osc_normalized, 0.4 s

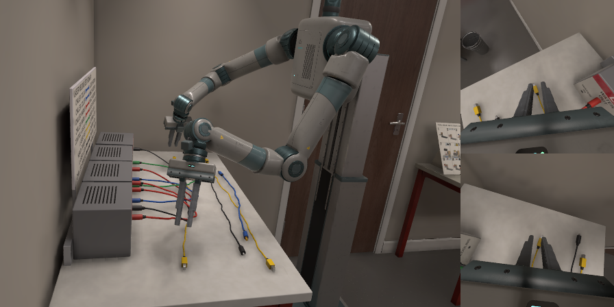R 560 -442 94, 8 -49 -87, -99 -17 0, 21. L 615 424 126, 17 47 -87, 94 -33 0, 21. Base. Camera 754 1286 598, -26 -92 -29, -96 24 11

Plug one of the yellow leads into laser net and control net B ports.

[-0.038, -0.021, -0.155, 0.000, -0.005, -0.266, 0.67, -0.019, 0.034, -0.318, 0.002, -0.003, 0.232, 0.67, 0.000, 0.000, 0.000]
